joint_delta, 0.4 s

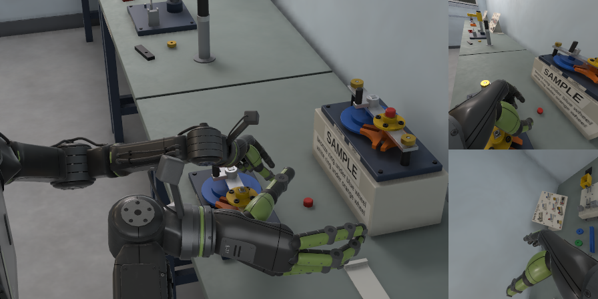R joints 102 61 -69 137 -147 93 -5, 490 -224 482, 90 44 3, 43 -88 -21, 96, tips 15 -12 123, 21 106 124, 4 106 125, -13 107 122, -28 104 102. L joints 41 40 -34 95 6 -84 118, 628 359 119, 66 -15 -74, -20 -98 1, 23, tips 15 -20 124, 15 -74 125, 7 -43 74, -10 -40 65, -22 -40 58. Torso joints 410. Base. Camera 195 -889 1027, 21 81 -54, 96 -26 -1

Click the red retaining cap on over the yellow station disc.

R500501501502500500500500 L591419451256500619435499t500500500i500500500m500500500r500500501l501501502 B500500500
